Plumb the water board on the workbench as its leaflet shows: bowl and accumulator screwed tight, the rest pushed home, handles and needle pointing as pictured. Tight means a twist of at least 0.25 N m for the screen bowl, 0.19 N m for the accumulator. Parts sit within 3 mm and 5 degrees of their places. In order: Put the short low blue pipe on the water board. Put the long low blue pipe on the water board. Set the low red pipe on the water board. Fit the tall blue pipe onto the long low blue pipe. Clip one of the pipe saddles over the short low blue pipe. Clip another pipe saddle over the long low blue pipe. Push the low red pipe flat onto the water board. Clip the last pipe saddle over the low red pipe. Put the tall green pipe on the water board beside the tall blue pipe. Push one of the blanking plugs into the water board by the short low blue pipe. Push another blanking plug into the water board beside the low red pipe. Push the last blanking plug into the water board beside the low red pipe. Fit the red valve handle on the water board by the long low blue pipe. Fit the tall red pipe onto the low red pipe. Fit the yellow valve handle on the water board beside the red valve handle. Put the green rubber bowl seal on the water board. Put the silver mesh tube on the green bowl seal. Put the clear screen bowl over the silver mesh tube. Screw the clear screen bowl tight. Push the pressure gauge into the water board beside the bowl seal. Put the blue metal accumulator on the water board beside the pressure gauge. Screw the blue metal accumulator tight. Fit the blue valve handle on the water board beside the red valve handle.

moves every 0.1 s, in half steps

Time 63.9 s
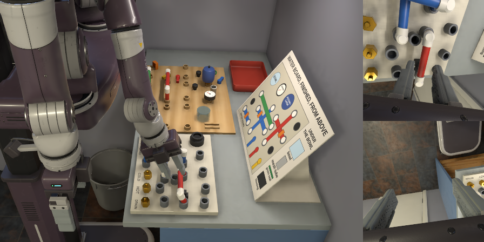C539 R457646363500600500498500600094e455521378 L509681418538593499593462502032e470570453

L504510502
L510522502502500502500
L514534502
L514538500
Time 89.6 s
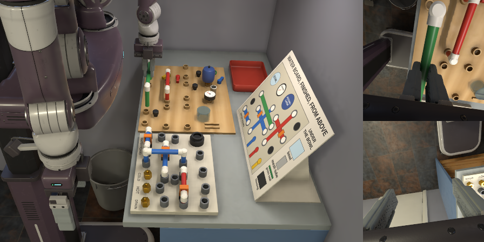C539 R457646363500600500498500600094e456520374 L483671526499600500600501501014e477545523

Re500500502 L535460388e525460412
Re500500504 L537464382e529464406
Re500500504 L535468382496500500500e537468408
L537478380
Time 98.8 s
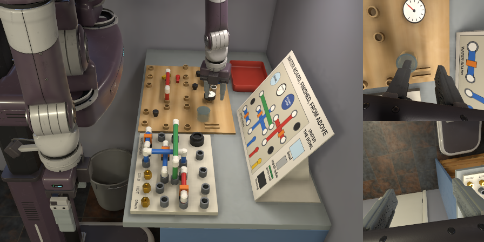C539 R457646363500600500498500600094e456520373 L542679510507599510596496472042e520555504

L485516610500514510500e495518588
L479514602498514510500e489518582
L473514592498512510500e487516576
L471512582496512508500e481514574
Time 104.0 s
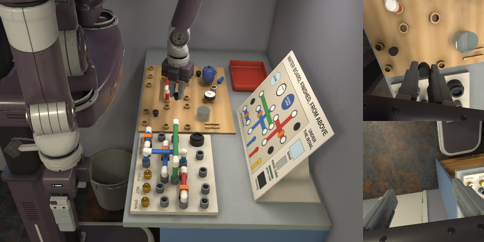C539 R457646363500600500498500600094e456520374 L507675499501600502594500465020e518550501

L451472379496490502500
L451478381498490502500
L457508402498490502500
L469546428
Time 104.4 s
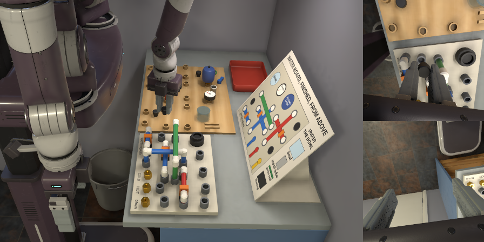C539 R457646362500600500498500600094e456520374 L499673478500600502596500471020e508547472

L482566460496496502500
L494568486
Re500500496 L498554500e506556492
Re500500494 L498532504e500534498
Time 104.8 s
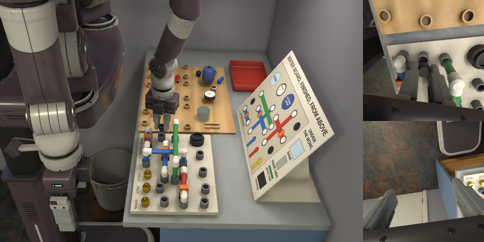C539 R458646363500600500498500600094e456520373 L497688472499600500596501473020e510562465

L498512502500500498500e498514498
hold
hold
hold
hold
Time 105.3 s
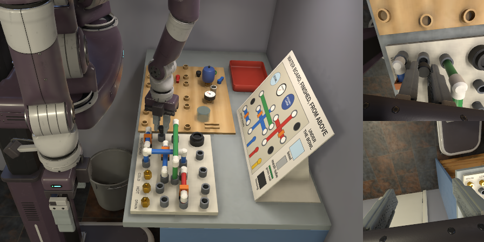C539 R457646363500600500498500600094e456520373 L497688472500600500596500473020e510563464

hold
L498500502
L498500504
hold
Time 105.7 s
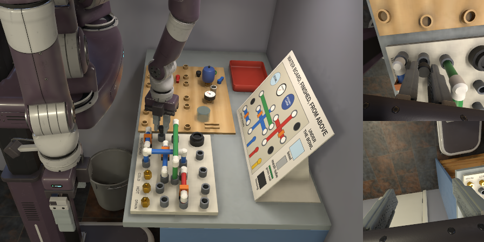C539 R457646363500600500498500600094e456520373 L497688472500600500596500473020e510564465

hold
L500500502
L500504502
L500508504
L498510504
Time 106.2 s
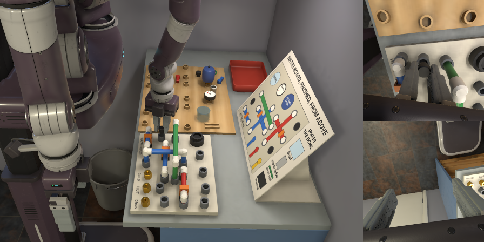C539 R457646363500600500498500600094e456520373 L497690473500600500596500473020e510565465

L498510502
L498510502
L500510502
L500510502
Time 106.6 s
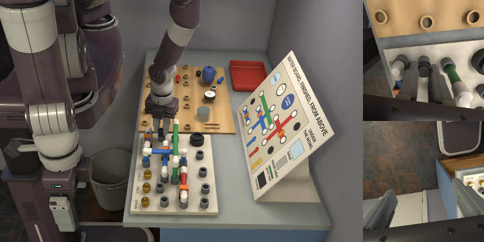C539 R457646363500600500498500600094e456520373 L497692473500600500596500473021e511567464

L500510502
L500512502
L500514502
L500516502
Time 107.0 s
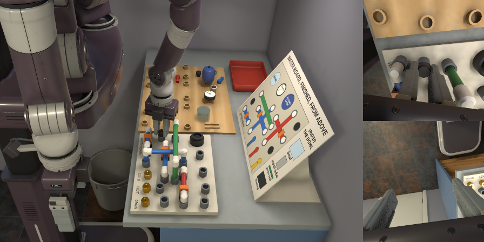C539 R457646363500600500498500600094e456520373 L497693473500600500596500473021e511569464

L500516502
hold
L500508504
L500504504
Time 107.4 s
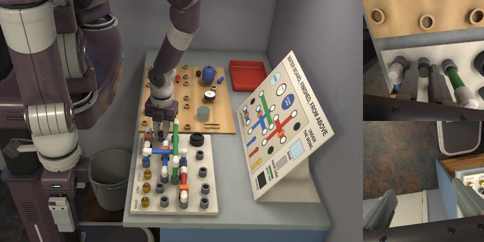C539 R457646363500600500498500600094e456520373 L497694472500600500596500473020e511570464

L500502504
hold
hold
L500500502
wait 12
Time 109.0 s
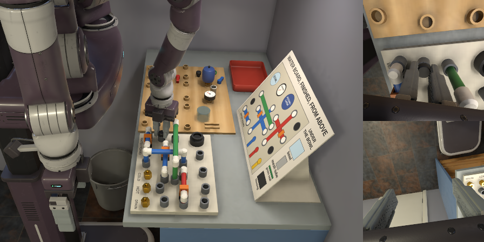C539 R457646363500600500498500600094e456520373 L497694472500600500596500473020e511570464

L500500502500500500514
L500500502500500500511
hold
L498498502
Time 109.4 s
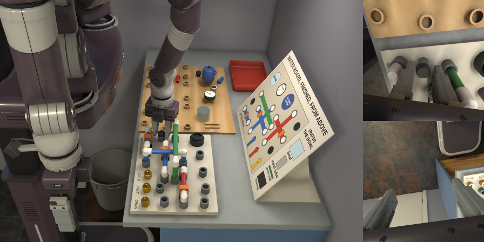C539 R457646363500600500498500600094e456520373 L497694472500600500596500473031e511570464

L498488502
L498466502
L500438502
L500410502
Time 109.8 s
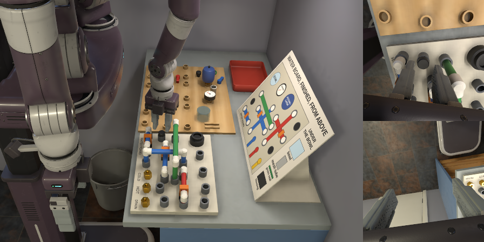C539 R457646363500600500498500600094e456520373 L497687472500600500596500473031e509562465

L504402518
L515420552
L527450586
L537482612
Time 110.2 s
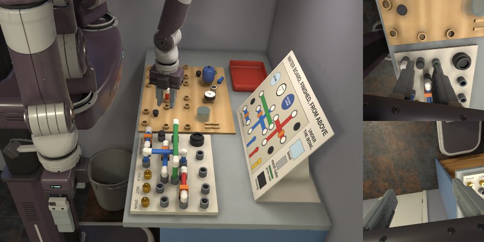C539 R457646363500600500498500600094e456520373 L501670485500600500596500473031e508545480

L543502626
L543510630
L541508628502498500500
L541508628
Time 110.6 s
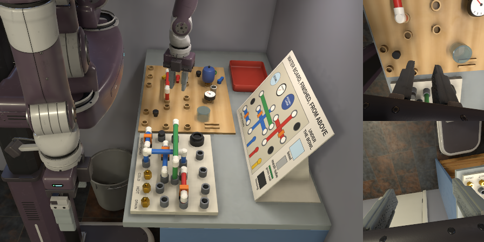C539 R458646363500600500498500600094e456520373 L510672512499600499596500473031e513545510

L541508628
L541508628
L543508626
L543508626500498498500
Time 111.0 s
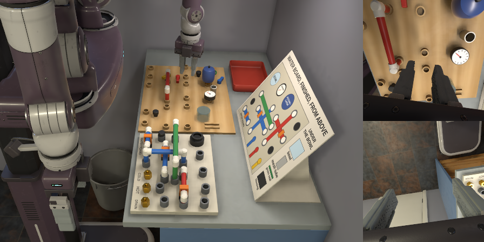C539 R457646363500600500498500600094e456520373 L519674539499600499596500473031e509548532

L543508630
L543508634
L539520626
L535538614
